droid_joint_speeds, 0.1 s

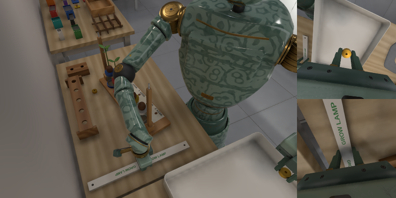R joints 72 19 -76 72 96 -103 -63, 554 -110 14, 0 0 -100, -56 -83 0, 33. L joints 103 63 -80 113 141 -126 67, 450 308 261, 0 0 -100, 46 89 0, 27. Torso joints 279. Base. Camera 824 99 821, -55 -35 -76, -53 85 -1

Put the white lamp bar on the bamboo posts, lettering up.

[0.13, 0.09, 0.00, 0.22, 0.20, -0.19, 0.28, 0.79, 0.00, 0.00, 0.00, 0.01, 0.00, 0.00, 0.00, 0.83, 0.000, 0.000, 0.000, 0.00]
